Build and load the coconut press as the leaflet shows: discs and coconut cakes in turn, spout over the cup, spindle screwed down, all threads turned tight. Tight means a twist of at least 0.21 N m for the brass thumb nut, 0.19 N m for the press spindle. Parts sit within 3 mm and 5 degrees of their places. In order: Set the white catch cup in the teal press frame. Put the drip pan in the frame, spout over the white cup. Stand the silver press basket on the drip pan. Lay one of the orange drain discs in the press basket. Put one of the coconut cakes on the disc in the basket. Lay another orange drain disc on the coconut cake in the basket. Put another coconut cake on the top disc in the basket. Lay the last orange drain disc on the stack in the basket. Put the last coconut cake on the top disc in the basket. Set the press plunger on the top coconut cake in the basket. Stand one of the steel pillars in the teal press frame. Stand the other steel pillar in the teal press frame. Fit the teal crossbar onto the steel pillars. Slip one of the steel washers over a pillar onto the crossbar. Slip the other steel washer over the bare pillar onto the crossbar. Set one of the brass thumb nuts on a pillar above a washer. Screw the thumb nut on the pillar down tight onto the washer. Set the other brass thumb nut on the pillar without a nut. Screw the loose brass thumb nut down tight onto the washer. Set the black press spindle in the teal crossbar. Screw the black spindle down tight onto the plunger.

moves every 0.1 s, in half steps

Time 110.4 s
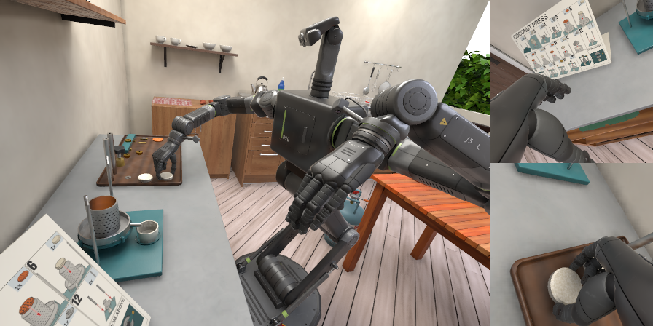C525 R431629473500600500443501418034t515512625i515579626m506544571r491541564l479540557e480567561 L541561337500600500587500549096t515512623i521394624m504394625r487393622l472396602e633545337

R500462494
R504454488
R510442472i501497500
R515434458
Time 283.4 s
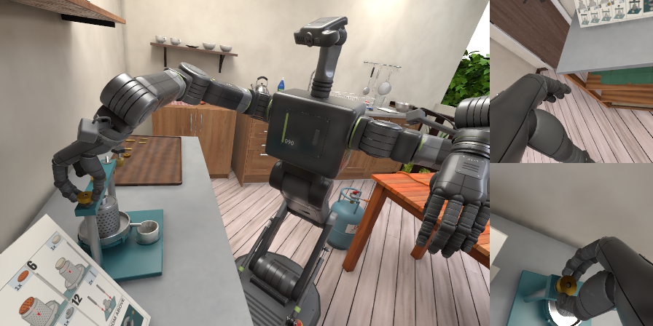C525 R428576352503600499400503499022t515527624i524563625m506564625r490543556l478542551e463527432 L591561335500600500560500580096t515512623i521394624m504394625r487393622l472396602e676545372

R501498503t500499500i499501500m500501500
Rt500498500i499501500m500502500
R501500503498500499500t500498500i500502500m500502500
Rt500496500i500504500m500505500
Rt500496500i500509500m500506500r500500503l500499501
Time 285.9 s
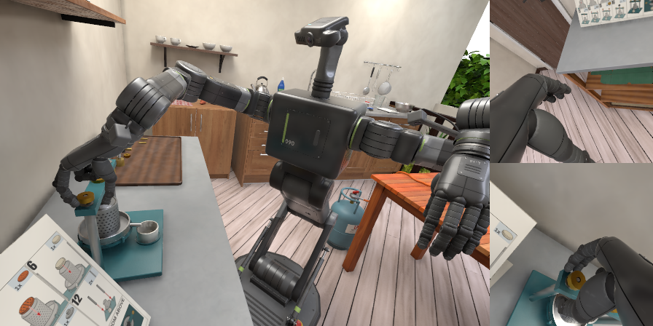C525 R432576351499600499402499478042t516521624i524574625m507581626r490540566l479539560e458525438 L591562335500600500560500580096t515512623i521394624m504394625r487393622l472396602e676545372

R445498538501494498500m499490499
R452498484501492498500i499494500m500497500
R486500440500492500500i500498500
R527500440500492500500m500501500
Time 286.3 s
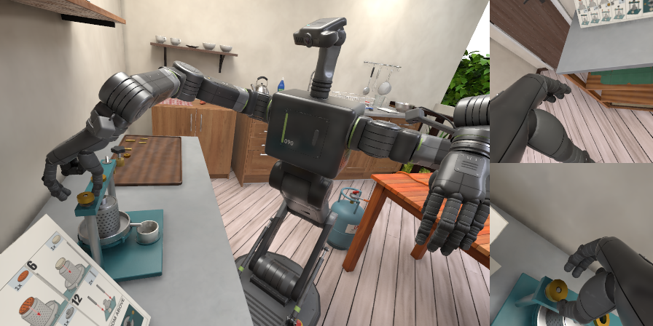C525 R424576352501600501404501473042t509516624i524573625m506572625r490540566l479539560e458528437 L591561336500600500560500580096t515512623i521394624m504394625r487393622l472396602e676545372

R559500473499494502500
R546500524499494502500t504505499i500501500
R512496566498494499500t501501500e455474570
R468496567499494497500
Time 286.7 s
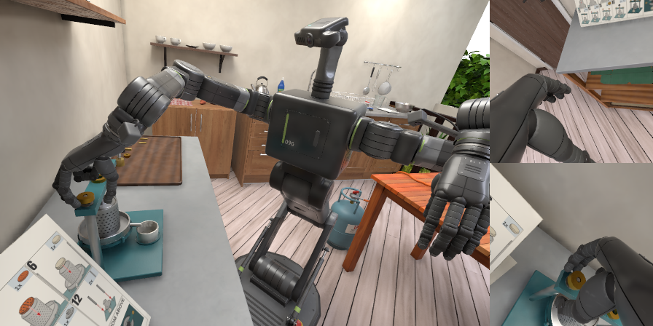C525 R432576351500600500405500468042t516521624i524574625m507581627r490540566l479539560e456525441 L591562335500600500560500580096t515512623i521394624m504394625r487393622l472396602e676545372

R441498532501494498500t499500500m499490498
R454500481500492500500i499494499m500497499
R492500436500492500500i500498500
R533500442500492500500m500501500
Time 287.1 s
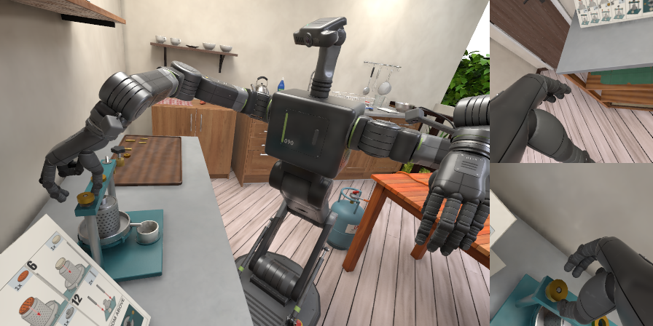C525 R424576351501600500407501463042t508516624i524573625m506572625r490540566l479539560e456528439 L591561336500600500560500580096t515512623i521394624m504394625r487393622l472396602e676545372

R560498480499494502500t508505500
R543500531499494502500t505505500e477478540
R502498568500494500500t501501500e460478570
R462498564501494498500
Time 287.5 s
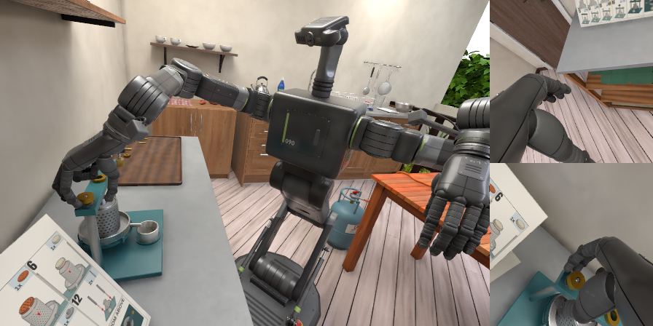C525 R432576352499600500409499458042t516521624i524574626m507581626r490540566l479539560e454525444 L591562335500600500560500580096t515512623i521394624m504394625r487393622l472396602e676545372

R440500525501494498500i499499500m499491499
R457496473501492498500i498494499
R498500436500492500500m500499500
R540500445500492500500i501500500
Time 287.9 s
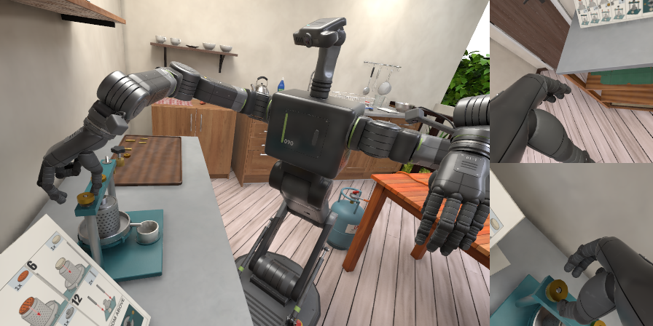C525 R424577351501600501412501453042t509515624i523572625m506572625r490540566l479539560e455528441 L591561336500600500560500580096t515512623i521394624m504394625r487393622l472396602e676545372

R564498488497494501500i500501500m500501500e503486497
R542498535499494502500t504506500e476478546
R495498569500494500500t501502500e461486568
R456500559501494498500e469498554
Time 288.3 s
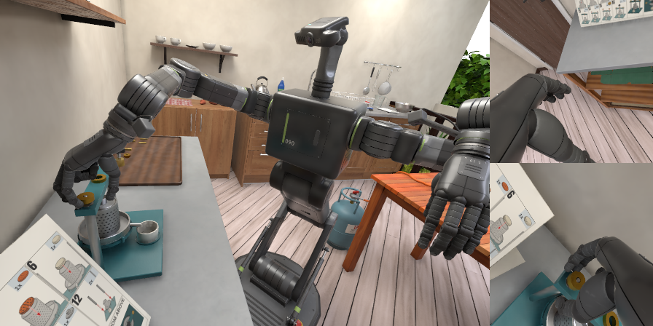C525 R432576352499600500415499448042t515521624i524574625m508581627r490540566l479539560e452525446 L592562335500600500560500580096t515512623i521394624m504394625r487393622l472396602e676545372

R437500517501494498500t500499500m498490498
R459496470500492500500i499494500m499496499
R505500437500492500500m500499500
R544500451500494500500m500501500
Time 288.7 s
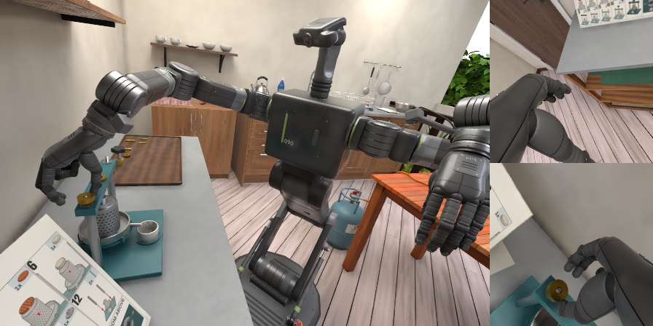C525 R424577350500600501417501444042t509515624i524573626m506572625r490540566l479539560e454528443 L591561336500600500560500580096t515512623i521394624m504394625r487393622l472396602e676545372

R566498493498494499500t507506500
R538498540499494502500t504506500
R488496569499492502500t501502500e463486567
R451498555500492500500e473496549
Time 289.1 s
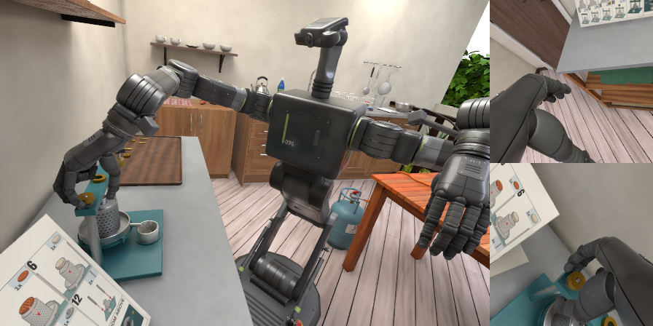C525 R432576353499600500421499439041t516521624i524574626m507581626r490540566l479539560e450526449 L592562335500600500560500580096t515512623i521394624m504394625r487393622l472396602e676545372

R436500512501494498500m499491499e495512502
R462500467501494498500t499499500i498494499e518520458
R511500437500494500500m500499500e533512436
R549500455500492500500i500500499e524496464
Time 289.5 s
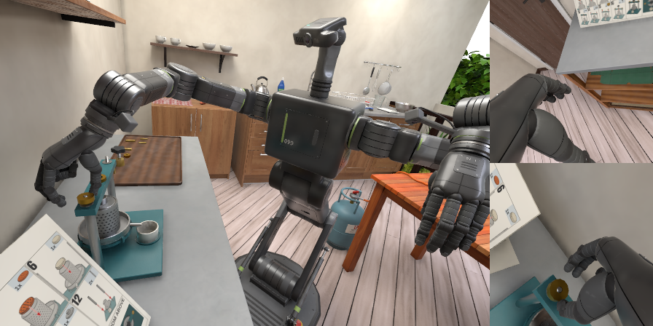C525 R425577350501600501424501436042t509515624i523572625m506572625r490540566l479539560e452529444 L591561336500600500560500580096t515512623i521394624m504394625r487393622l472396602e676545372

R563498500497492501500t507506500i500501500m500501500e495486513
R533500544499494502500
R482496568500494500500t501502500
R445498548501494498500
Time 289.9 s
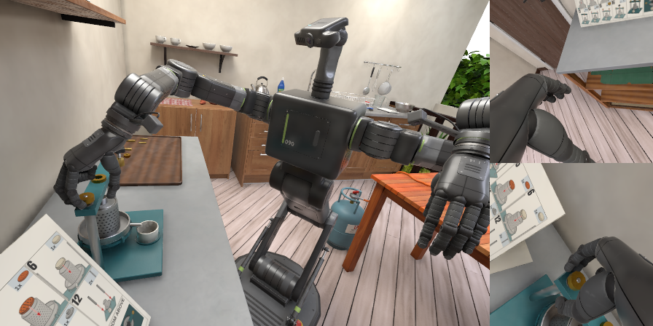C525 R432577353500600500428500431042t516521624i524574625m508582627r490540566l479539560e449527451 L592562335500600500560500580096t515512623i521394624m504394625r487393622l472396602e676545372

R433500504501494498500i500499500m499490498
R466498462500492500500i499494499m500496499
R519498439500492500500i500498500m500499500e532504440
R543498449
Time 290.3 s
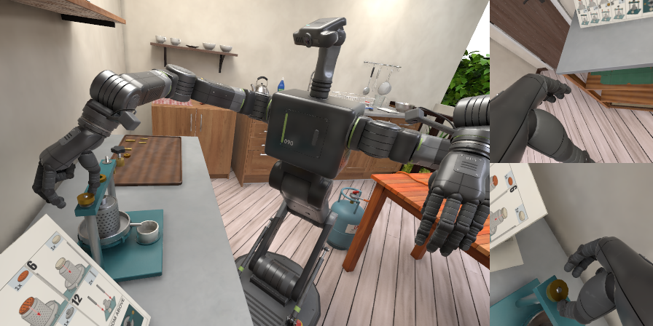C525 R424577351500600500431501428039t512519624i524573625m506572625r490540566l479539560e451530446 L591561336500600500560500580096t515512623i521394624m504394625r487393622l472396602e676545372

R532498470497498501500
Rt506509499
R497498503500500500500t502503500i500501500
Rt500501500
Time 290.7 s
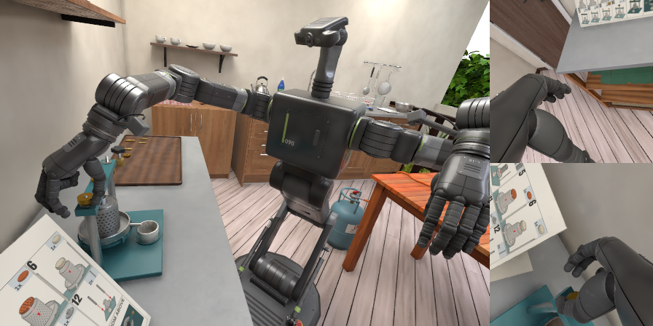C525 R429577345500600500432500426036t516522624i524573625m506573625r490540566l479539560e453529442 L591562335500600500560500580096t515512623i521394624m504394625r487393622l472396602e676545372

Rt499499500
R513498516500498500500
R533498540500496500500
R521498559500494500500
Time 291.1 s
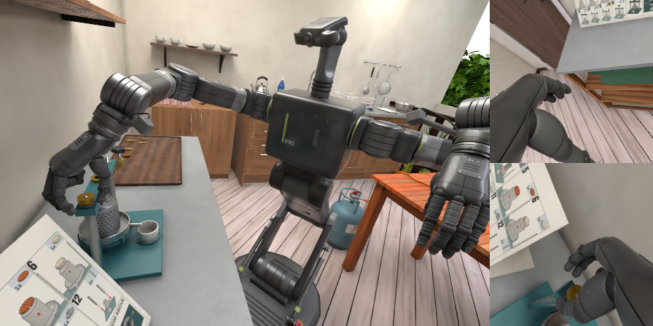C525 R431577347500600501433501426037t515521624i524573625m506573625r490540566l479539560e451528446 L591561335500600500560500580096t515512623i521394624m504394625r487393622l472396602e676545372

R477498564498492499500
R444500540500492500500e482502532
R437502495501494498500m498491498
R470498457500494500500i498493499
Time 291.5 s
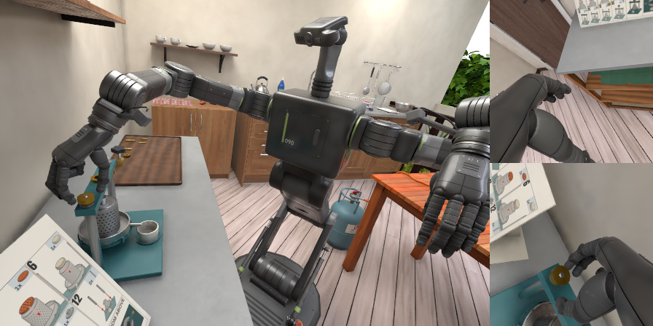C525 R426577355500600500437500422039t515521624i524576626m506574625r490540566l479539560e448529453 L591561335500600500560500580096t515512623i521394624m504394625r487393622l472396602e676544372

R524500443500494500500i500498500m500499500
R557498467500492500500m501501500
R564498514500492500500t506505500
R525498549499494502500t504506500m500501500
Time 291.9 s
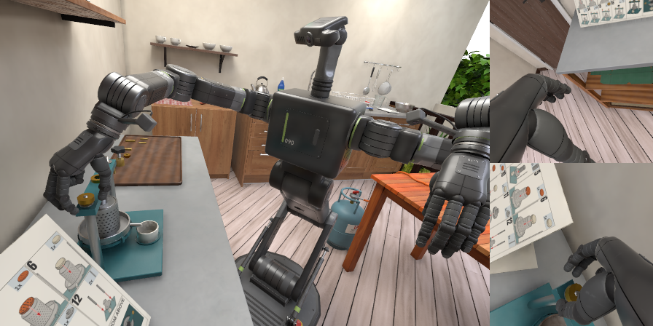C525 R432577349500600501442501419039t514519624i524573626m507573625r490540566l479539560e450529448 L591562335500600500560500580096t515512623i521394624m504394625r487393622l472396602e676545373

R472496562498494499500t501502500e472496562
R437500536501492498500
R435502490503494499500t500499500m498491499
R476500455500494500500i498494499
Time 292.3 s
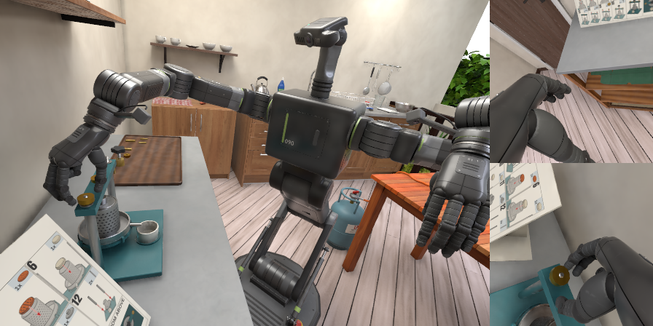C525 R424577354500600500446501416038t515521624i524574626m506574625r490540566l479539560e447531453 L591561336500600500560500580096t515512623i521394624m504394625r487393622l472396602e676545372

R532498444500492500500m500499500
R561498473499492502500i499500500
R563498520497492501500t506506500i500501500e486484533 Le502500501
R519498553500494500500t504506500e473488558
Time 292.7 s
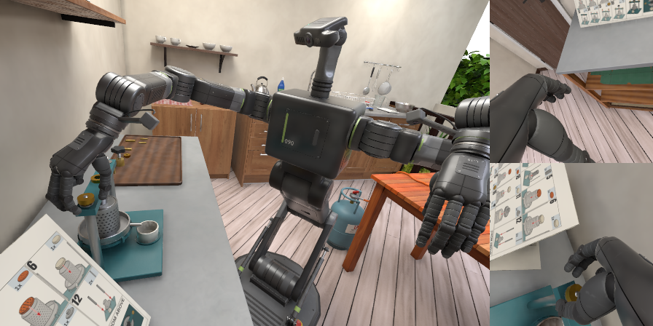C525 R433577349500600500451500413039t515519624i523573625m506573625r490540566l479539560e449530450 L591562335500600500560500580096t515512623i521394624m504394625r487393622l472396602e676545372

R462498560501494498500t501502500e477500555
R434500529501494498500
R438500483500494500500t499499500m499491498
R481500453500494500500i499494499m500497499
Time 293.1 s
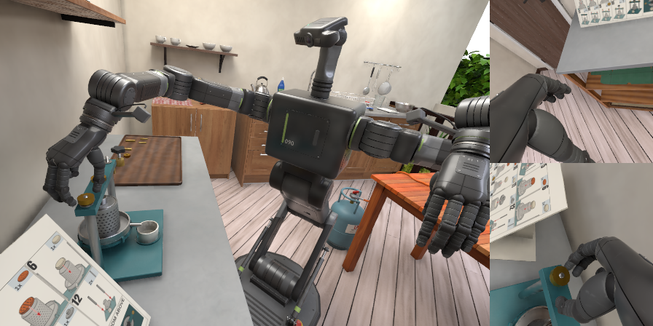C525 R424577353500600500456500410038t516521624i524574625m506573625r490540566l479539560e447532453 L591561336500600500560500580096t515512623i521394624m504394625r487393622l472396602e676545372

R537498448500492500500i500498500
R562498482500492500500m500501500
R560498527498492499500t507506500
R514498556499494502500t505506500e472488562
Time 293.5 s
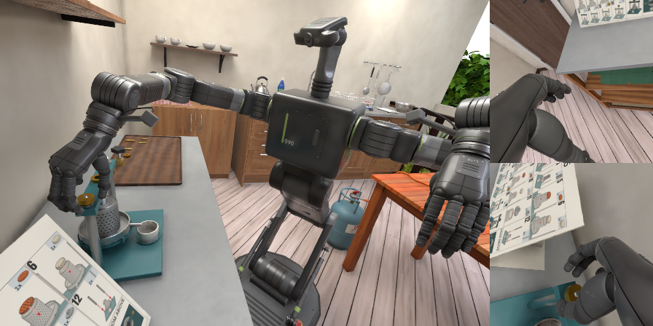C525 R433577350500600500461501408039t514519624i524573625m506573625r490540566l479539560e448532451 L591562335500600500560500580096t515512623i521394624m504394625r487393622l472396602e676545372

R459498557500494500500t501502500e478498552
R434498522501494498500
R441502475501494498500m499491499
R483502454500494500500
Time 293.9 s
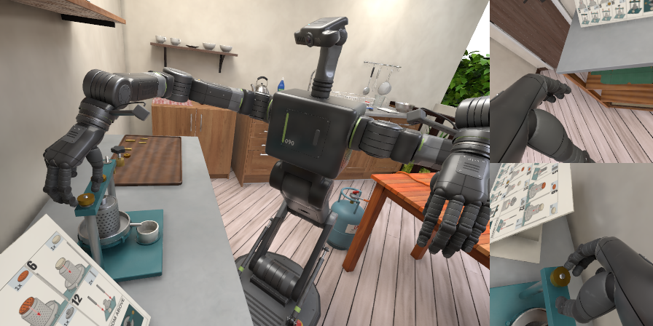C525 R424577353501600500466500406038t515521624i524574625m506574625r490540566l479539560e447533452 L591561336500600500560500580096t515512623i521394624m504394625r487393622l472396602e676545372

R541500454500492500500m500499500
R564496488499492502500
R556496532497492501500m500501500e478486547
R509496556500494500500t504505500e474490563
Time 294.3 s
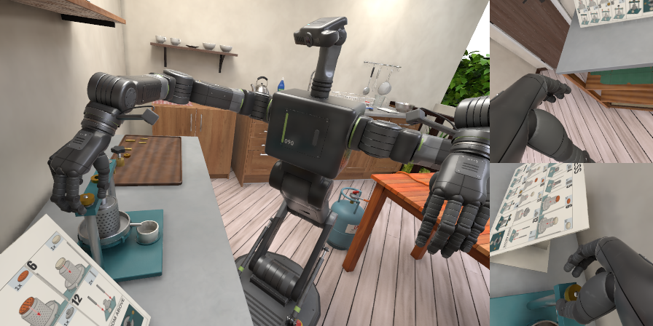C525 R433577350500600500471500404038t514520624i524573625m507573625r490540566l479539560e447533452 L591561335500600500560500580096t515512623i521394624m504394625r487393622l472396602e676545372

R454498552501494498500t501501500e481504540
R432500513501494498500
R441502471500494500500m498491498
R485502453500494500500
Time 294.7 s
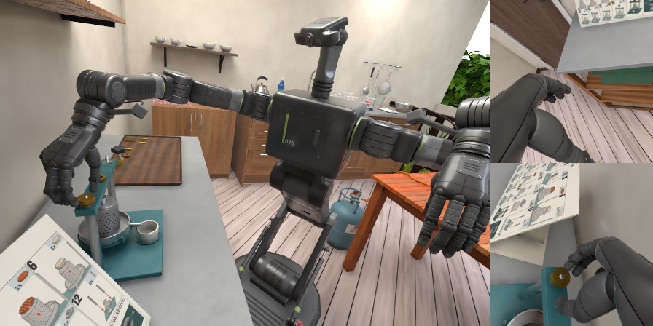C525 R424577352500600500476500403038t515521624i524573625m506574625r490540566l479539560e447535451 L591561336500600500560500580096t515512623i521394624m504394625r487393622l472396602e676545372

R546500458500492500500m500499500
R564498497499494502500
R556496538498492499500e475484555
R507496557500494500500t507506500
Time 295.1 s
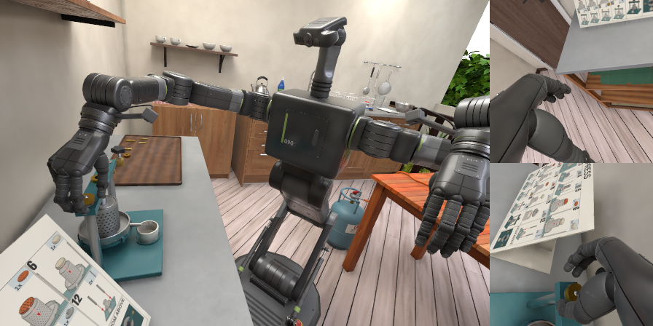C525 R433577351500600500482500402038t514519624i524573625m506573625r490540566l479539560e447534452 L591561335500600500560500580096t515512623i521394624m504394625r487393622l472396602e676545372

R451498545501494498500t501502500
R430502507500494500500
R448502465500494500500t499500500m498492498
R492502451500494500500m499496499
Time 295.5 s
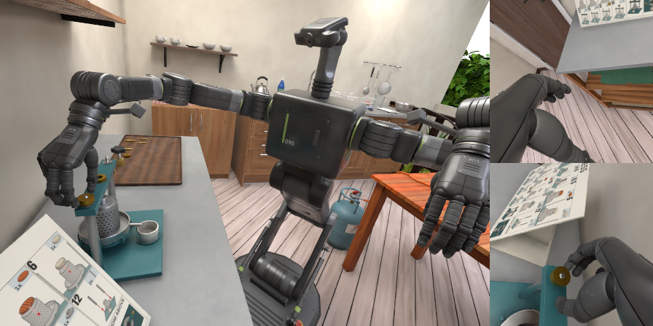C525 R423577352500600500487500401037t515521624i524573625m506573625r490540566l479539560e447536450 L591561336500600500560500580096t515512623i521394624m504394625r487393622l472396602e676545372

R552500463500492500500m500499500
R564496503500492500500m500501501
R549494544498492499500e471488559
R498496558500494500500t506506500m500501500e474492558
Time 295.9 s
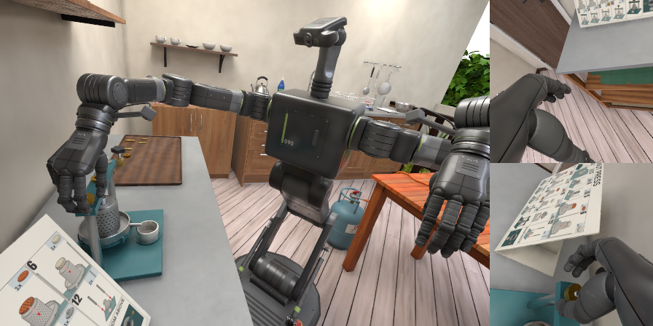C525 R433577351500600500493500400038t514520625i524573625m506573626r490540566l479539560e447535452 L591561335500600500560500580096t515512623i521394624m504394625r487393622l472396602e676545372

R446500540500494500500t501501500
R432502497500494500500
R452502460501494498500m499492498
R501502451501494498500
